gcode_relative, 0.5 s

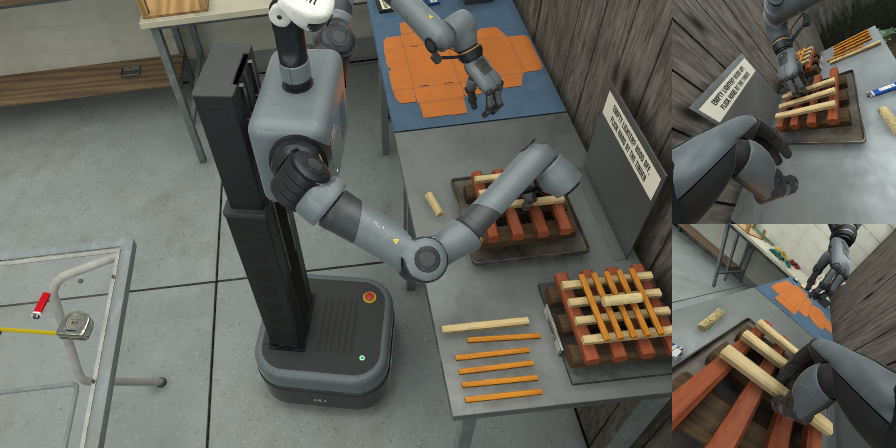R 573 10 928, 0 1 -100, -23 97 1, 15, tips 17 32 124, 25 63 125, 6 63 124, -14 43 57. L 463 266 1004, 1 0 -100, -77 63 -1, 25, tips 17 -26 124, 25 -67 125, 6 -68 124, -13 -40 67. Base. Camera 350 -1026 2100, -16 61 -77, 99 14 -9

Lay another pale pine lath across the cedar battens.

T1 G91 G1 X-3.9 Y-11.6 Z26.9 A0.0 B0.0 C0.0 S21.3
T1 M100 (thumb) -0.2 -5.0 0.6
T1 M100 (index) 0.1 3.9 0.3
T1 M100 (middle) 0.0 3.5 0.3
T1 M100 (ring) -0.1 -0.8 1.0
T2 G91 G1 X0.0 Y0.0 Z0.0 A0.0 B0.0 C0.0 S24.9
